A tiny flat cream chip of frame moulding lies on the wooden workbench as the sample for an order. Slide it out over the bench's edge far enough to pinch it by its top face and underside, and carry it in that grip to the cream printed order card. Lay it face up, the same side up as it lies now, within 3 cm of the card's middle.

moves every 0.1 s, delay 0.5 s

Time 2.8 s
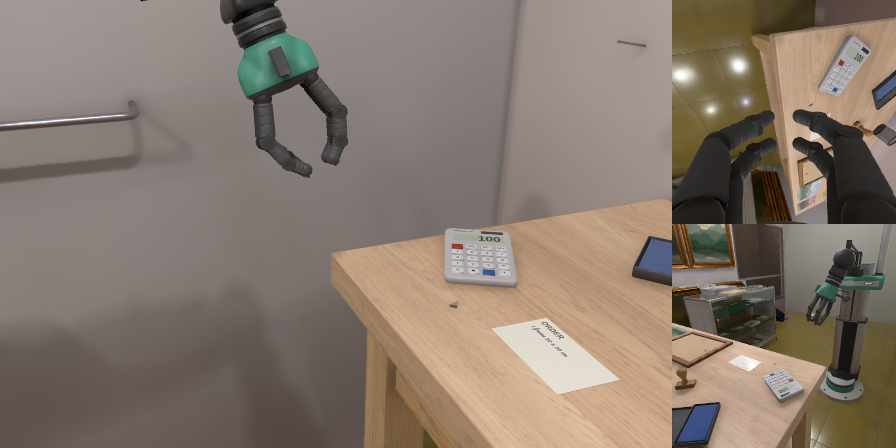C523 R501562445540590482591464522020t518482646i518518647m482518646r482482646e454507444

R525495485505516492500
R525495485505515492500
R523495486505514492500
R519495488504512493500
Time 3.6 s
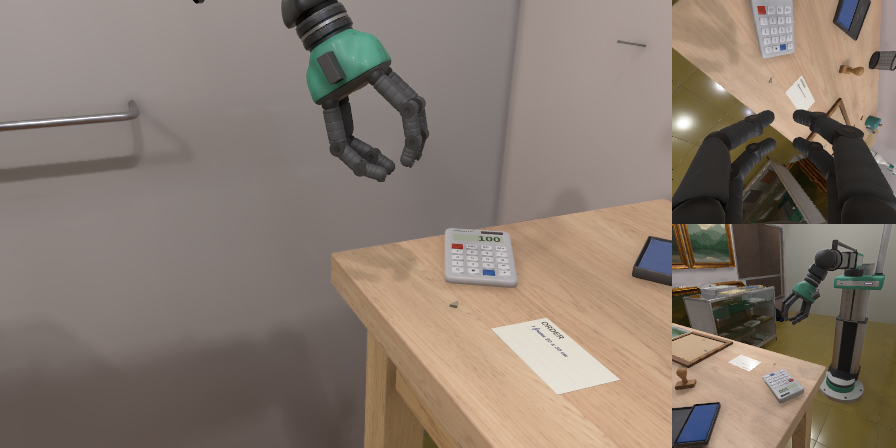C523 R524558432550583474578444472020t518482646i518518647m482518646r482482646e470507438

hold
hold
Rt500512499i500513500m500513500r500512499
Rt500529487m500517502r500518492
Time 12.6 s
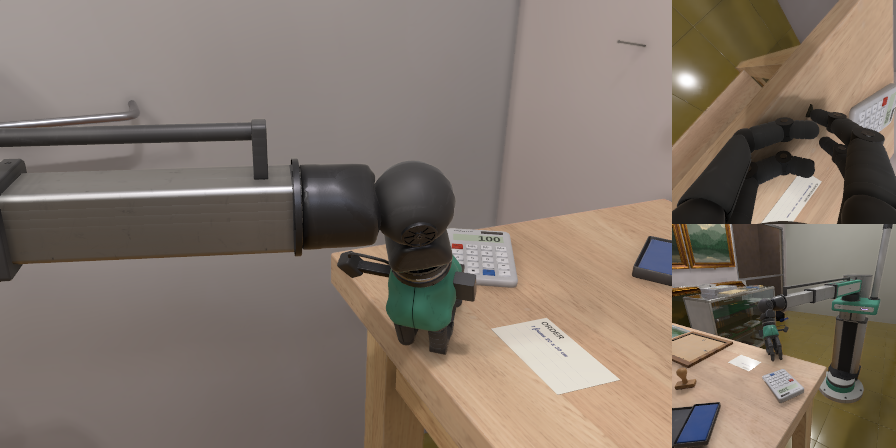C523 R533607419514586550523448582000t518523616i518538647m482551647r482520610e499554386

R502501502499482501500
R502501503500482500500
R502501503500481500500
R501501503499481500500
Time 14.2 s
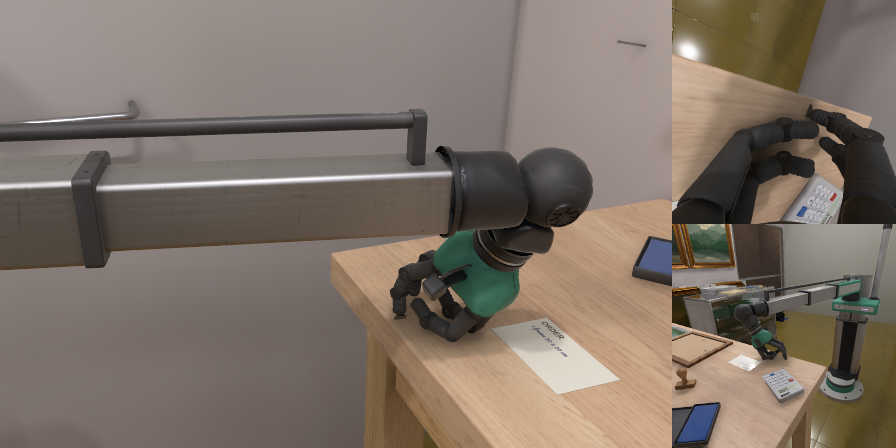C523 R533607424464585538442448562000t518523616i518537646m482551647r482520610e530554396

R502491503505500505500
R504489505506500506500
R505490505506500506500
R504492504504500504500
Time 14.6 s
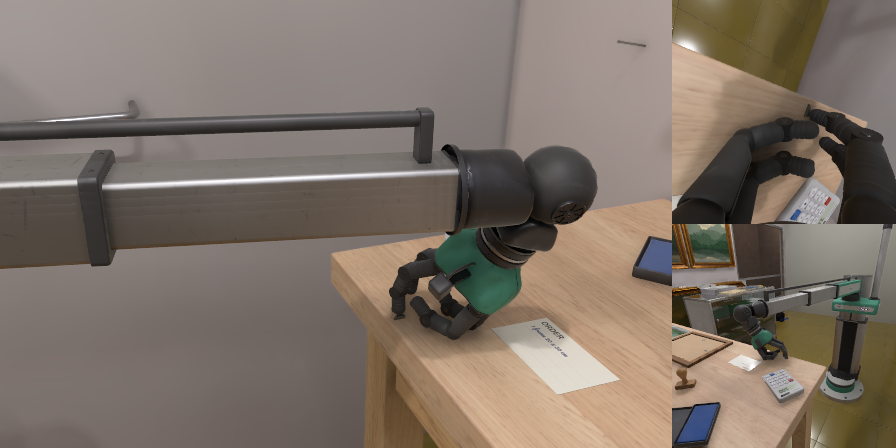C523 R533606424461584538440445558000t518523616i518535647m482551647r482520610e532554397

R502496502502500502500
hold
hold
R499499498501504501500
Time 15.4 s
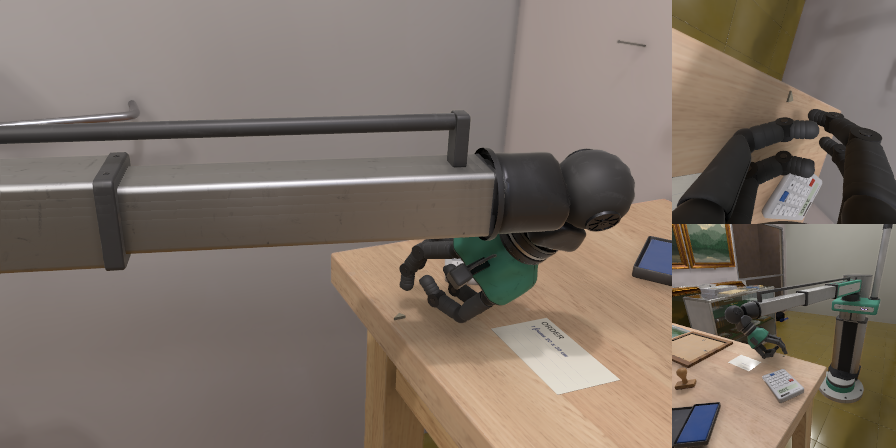C523 R534600427453575546446434552000t518523616i518535647m482551647r482520610e539554395

R497496494503517501500
R497496495503517501500
R496495495503517501500
R496496496503517501500
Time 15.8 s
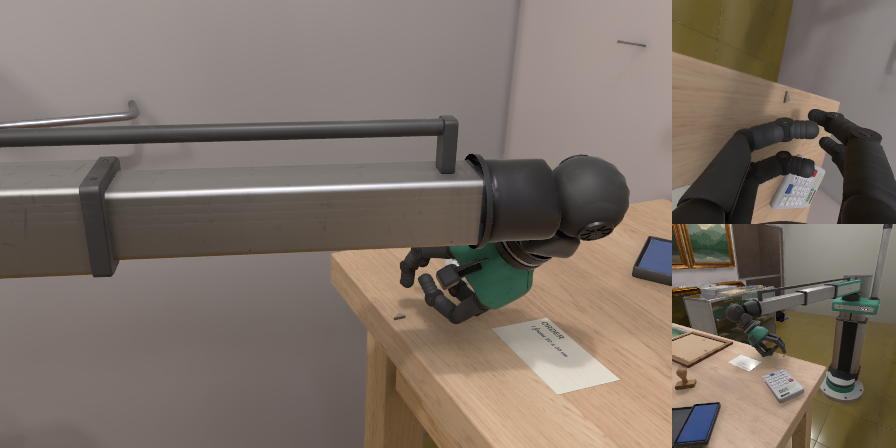C523 R534599425459573554455432558000t518523616i518535647m482551647r482520610e536554391

R495496495503517500500
R495495496503517500500
R495495496503517500500
R495496497503517500500
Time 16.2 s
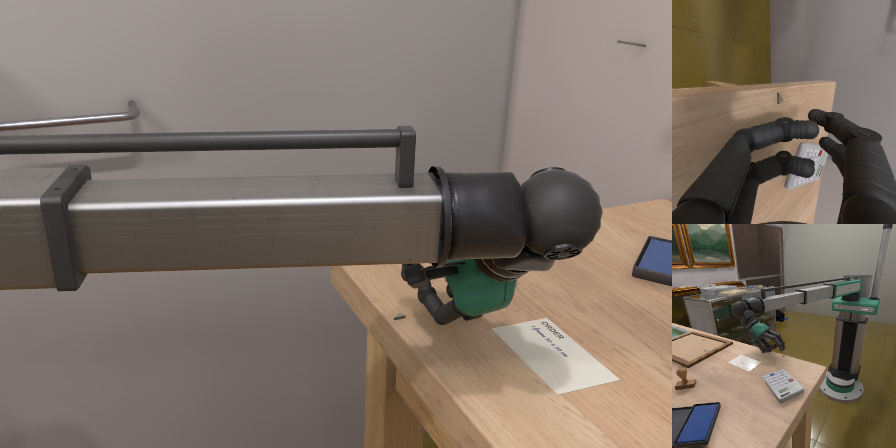C523 R533597423473570566473429565000t518523616i518535647m482551647r482520610e526554382

R494495497503517500500
R494495498503517499500
R495496498503517499500
R495496498503517499500
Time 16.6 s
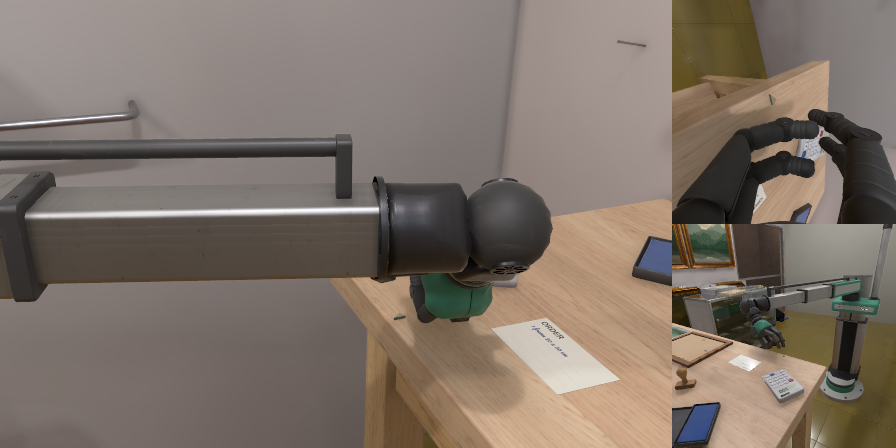C523 R532595422491567574491426566000t518523616i518535647m482551647r482520610e514554376

R495495498503517499500
R495496499502514499500
R496497500501510499500
hold
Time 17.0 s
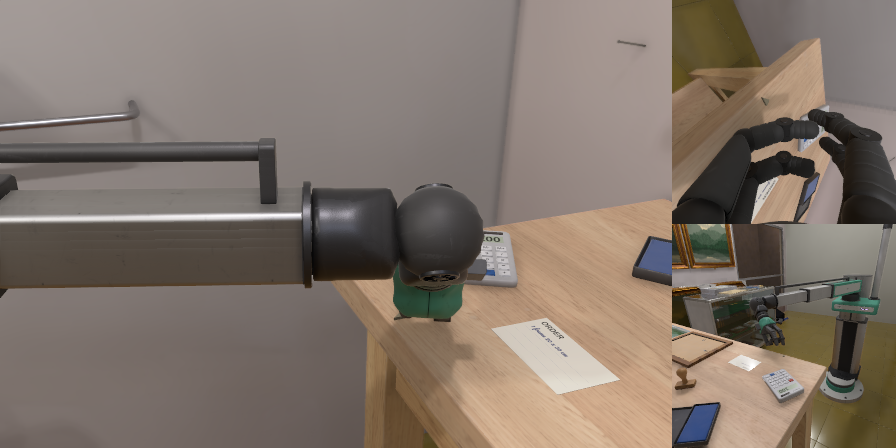C523 R530593421513563576510422562000t518523616i518535647m482551647r482520610e496554372

R500499500500501500500
hold
hold
R498499500500504500500t500484517i500488500m500477501r500482523
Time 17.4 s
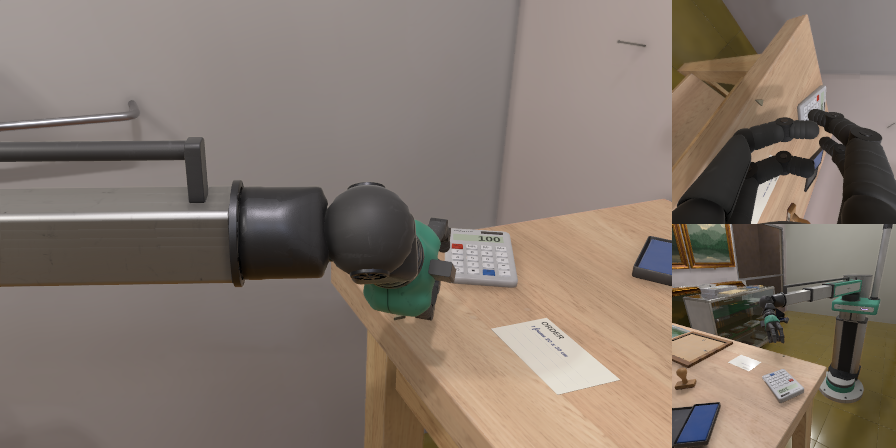C523 R528591420529561574521420557000t518523616i518535647m482551647r482520610e486554373

R497498500501508499500t500448530i500496500m500481500r500457535
R495496500502512499500t500441527i500507500m500493500r500448531
R495496500502515499500t500446513i500520500m500512499r500448516
R495495500502516498500t500472502i500518500m500515500r500464505
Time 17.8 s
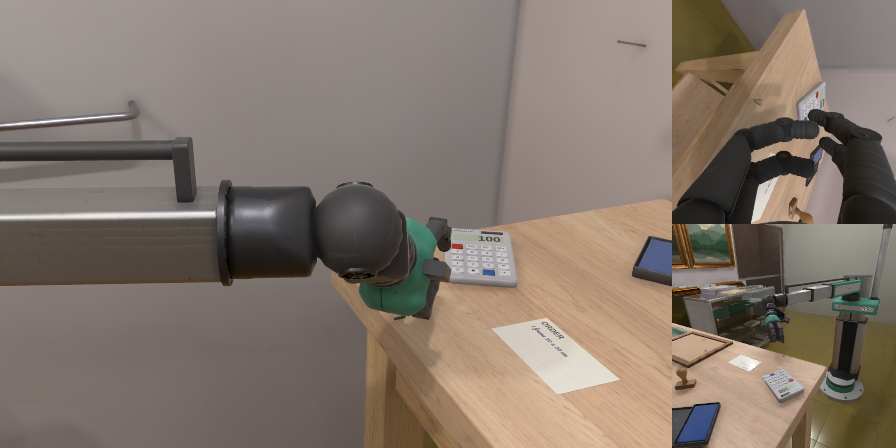C523 R528591420531560574522420556000t518523616i518535647m482551647r482520610e484554373

R495495500502517498500
R495495501502517498500t500497499
R495495502502517498500t500497500
R495495502502517498500t500498500
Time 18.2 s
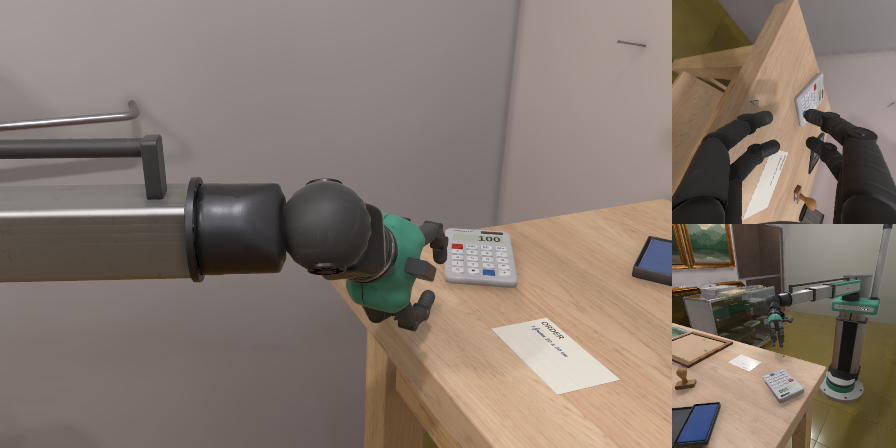C523 R527590420542558570529419551046t518472646i518534647m482536647r482479644e478554375

R495495502501517497500
R496495502501517497500
R496495502501516497500
R497495502501514498500
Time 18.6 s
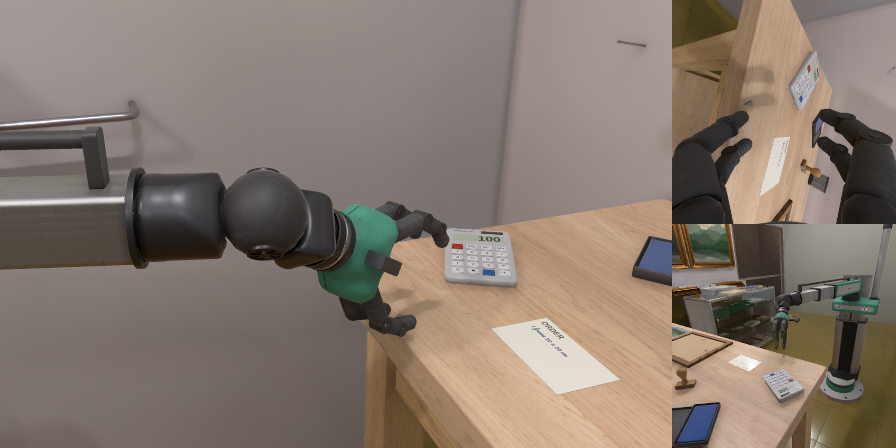C523 R525587420562554557539416538080t518452647i518548647m482549647r482452647e462554382

R497496502501512498500
R498497502501509499500
R498498501500506499500
R499499501500503500500
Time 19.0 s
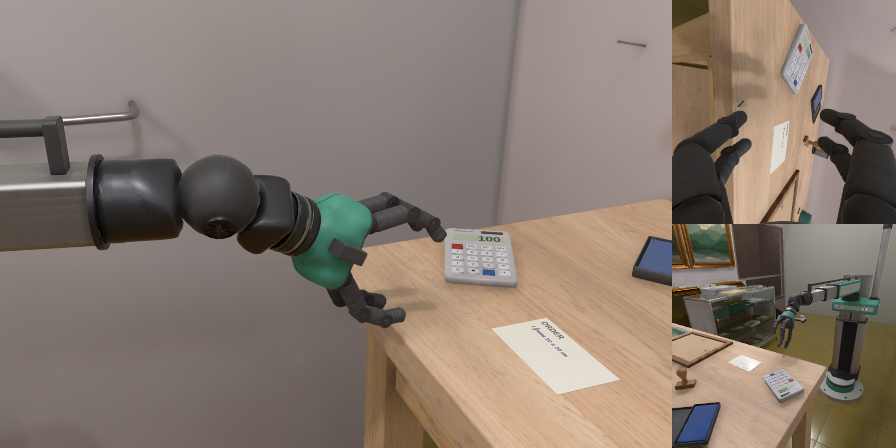C523 R524585420575551542543414527082t518451647i518549647m482549647r482451647e454554389

R500500500500501500500
hold
hold
Rt500496500i500491500m500492500r500496500
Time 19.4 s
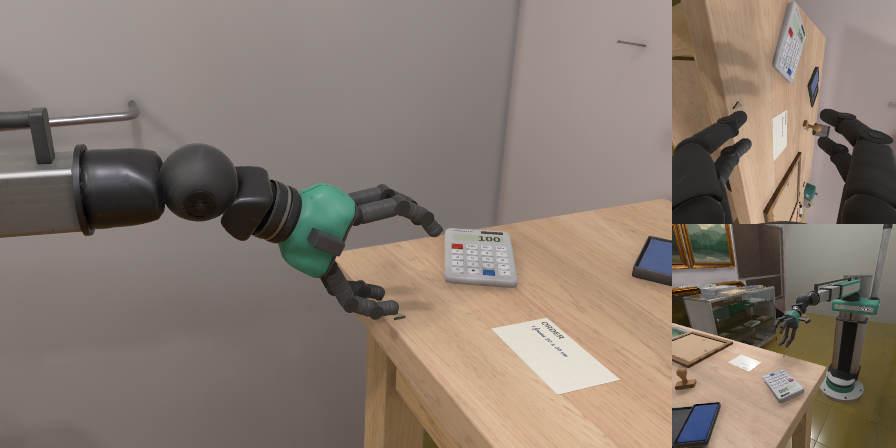C523 R523584421582548530544412519082t518451647i518549647m482549647r482451647e448554396

R500500500i500483501
Ri500486502
Ri500487502
Ri500487501
Ri500486500
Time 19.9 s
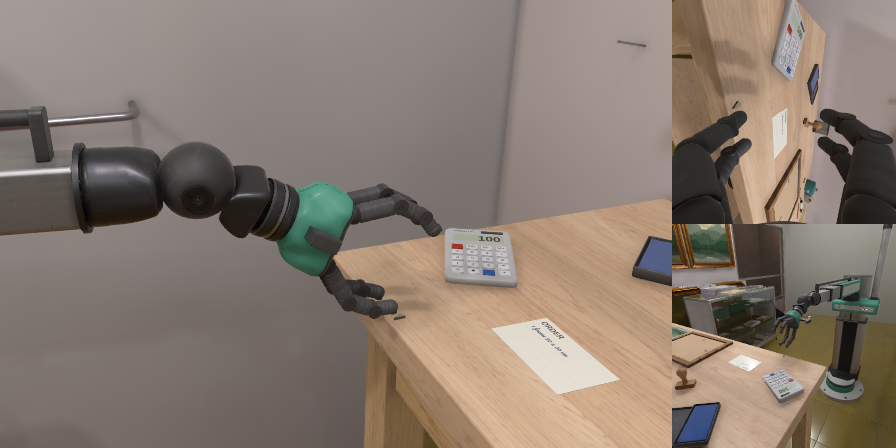C523 R523584421583548529545412518082t518451647i518549647m482549647r482451647e447554397

Ri500485499
Ri500486498
hold
hold
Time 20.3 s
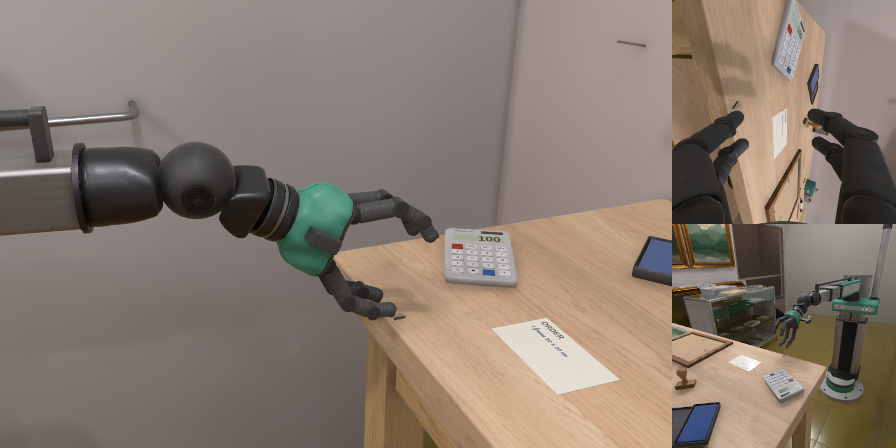C523 R523584421583548529545412518069t518447647i518532649m482542647r482448647e447554397

hold
R500505500e500505501
R500512500e500513501
R500520500e501518501
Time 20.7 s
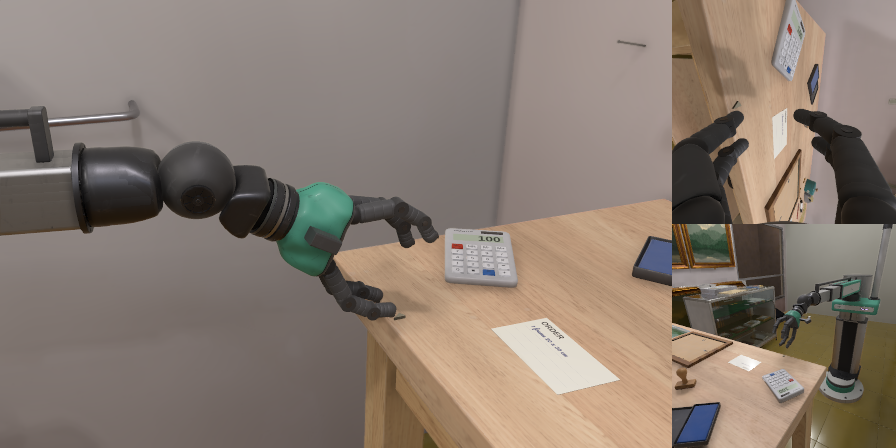C523 R523584421583548529545412518052t518447647i518515648m482541647r482448647e447554397

R500526500e501521501
R500529500e502522501
R500526500e501522501
R500524500e500521501
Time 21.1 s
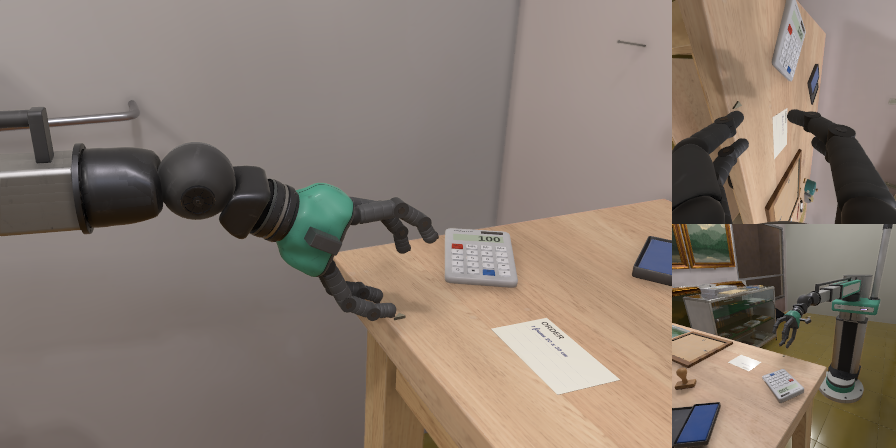C523 R523585421583548528545412518049t518447647i518512647m482541647r482448647e447556397

R500520500e499521500
R500512500e498515500
hold
hold
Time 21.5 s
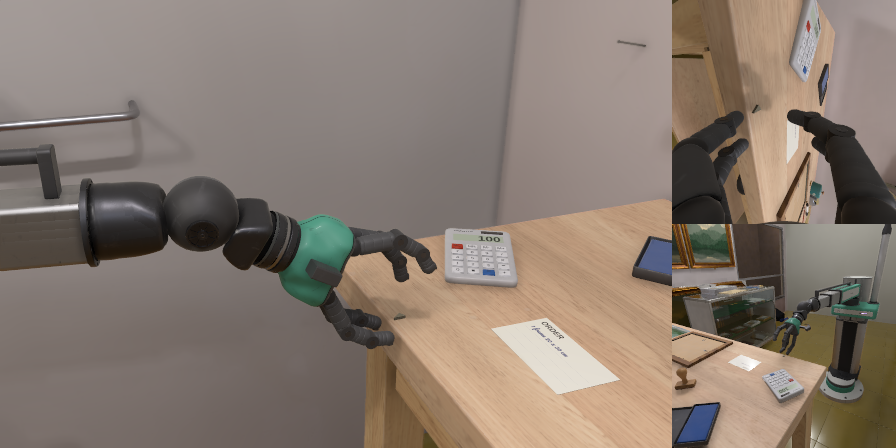C523 R523596421582550528546413519049t518447647i518512647m482541647r482448647e448566398

hold
hold
R501500500495500498500t500499500
R502499501490500496500
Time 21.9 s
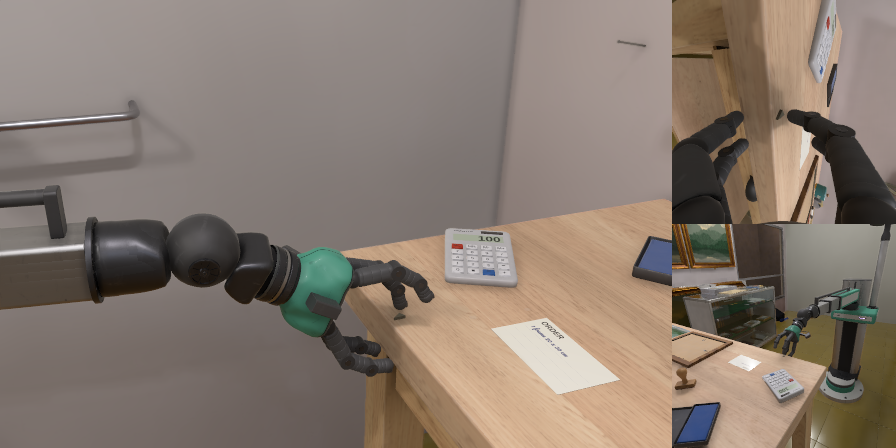C523 R523603421583548529545412518049t518447647i518512647m482541647r482448647e447573397

R502499501488500496500
R501500501489500497500t500499500
R501500501491500498500
R501500501493500498500
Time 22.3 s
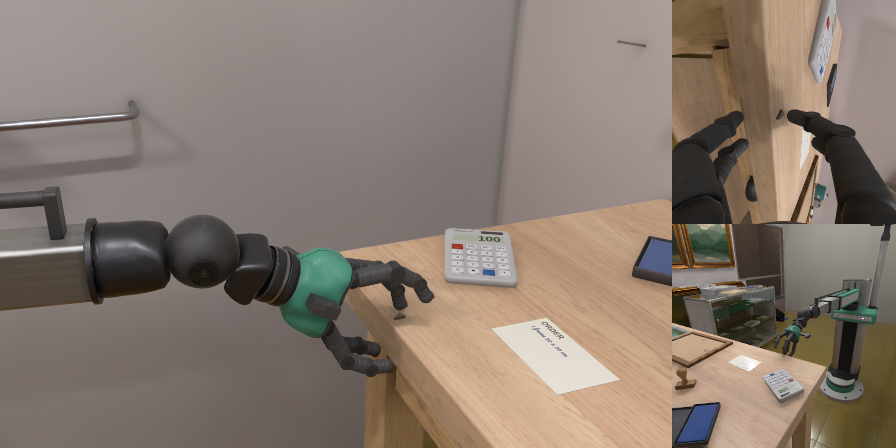C523 R523602420583548528544412519049t518447647i518512647m482541647r482448647e447573398

R500501500496500500500
R500502500
R500503500500500501500
R500503500500500501500
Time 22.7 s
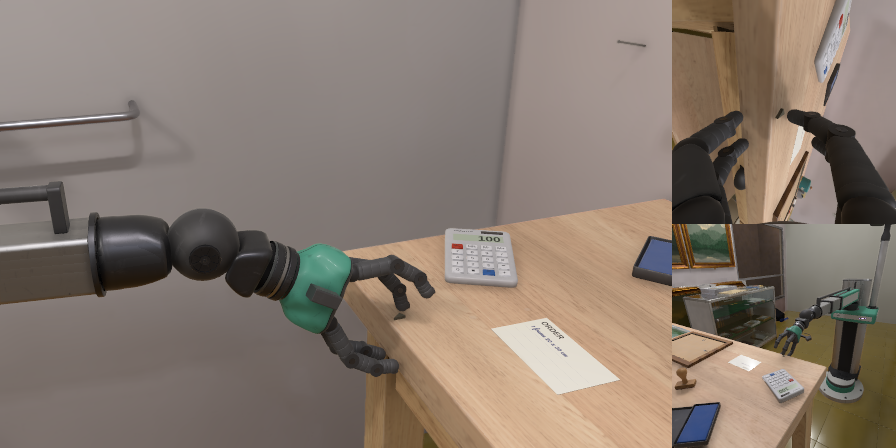C523 R524602421586548520540415534050t518446647i518512647m482541647r482448647e447573402

R500502500500500501500
hold
R500501500
hold
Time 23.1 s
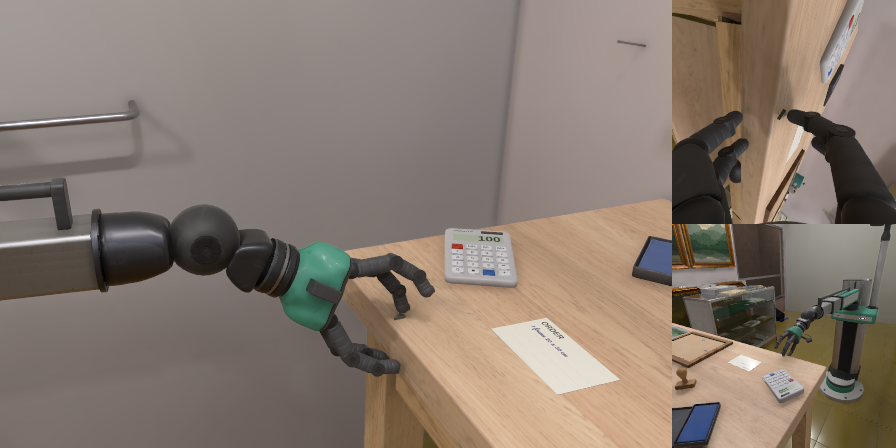C523 R524603421586549518540416538050t518446647i518512647m482541647r482448647e447573403

hold
R499501499t500501500
R498501499
R496500498
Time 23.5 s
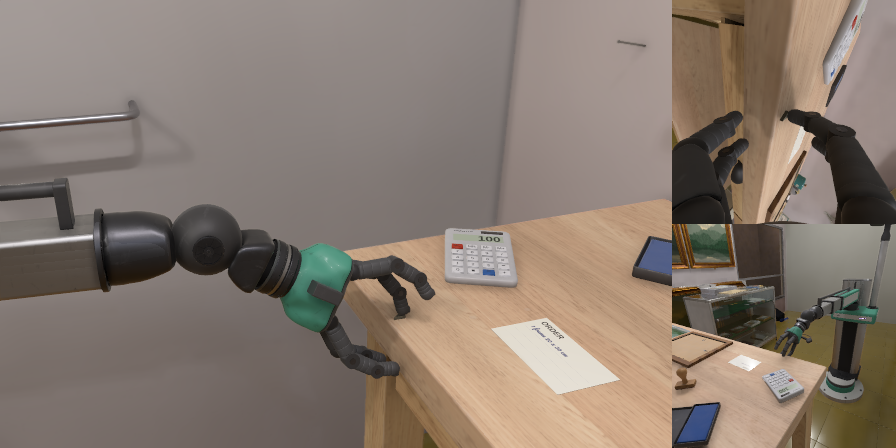C523 R524603421585550518541417538050t518446647i518512647m482541647r482448647e447573403

R495500498
R495500498
R495501498
R495501498
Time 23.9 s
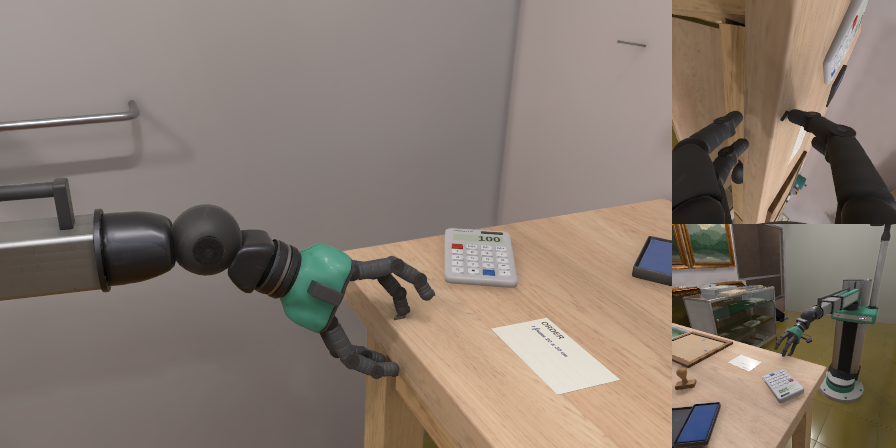C523 R524603421585550518541417538051t518446647i518513647m482541647r482448647e447573403

R496500499
R497500499
hold
hold
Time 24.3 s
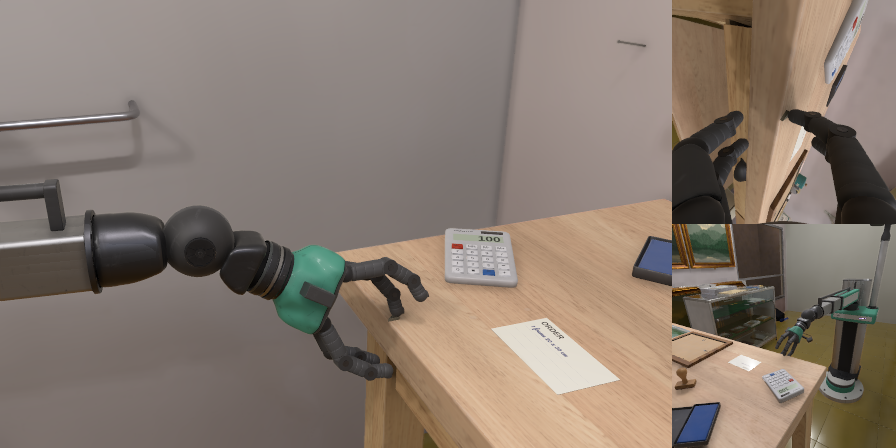C523 R522603420585550518541417538050t518447647i518513647m482541647r482448647e445573402

R500501500
hold
hold
Rt500510500r500506500
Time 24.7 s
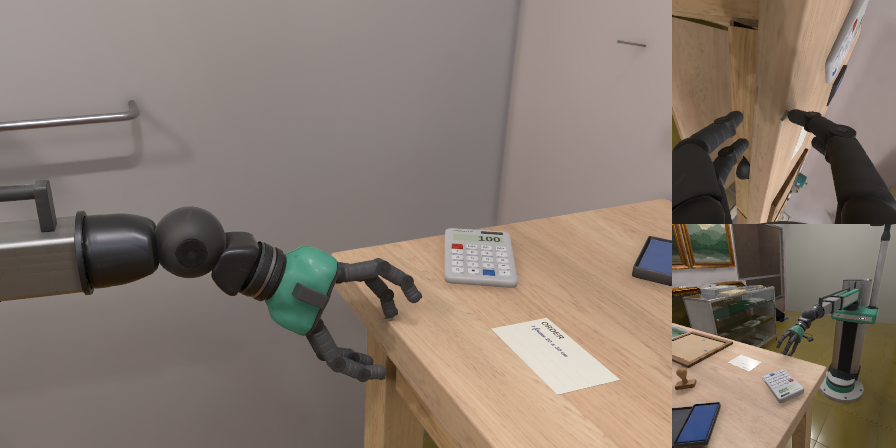C523 R520603419585550518541417538050t518447647i518513647m482541647r482448647e443573402

hold
Rt500511500r500506500
Rt500510500r500506500
Rt500509500r500506500
Rt500508500r500506500
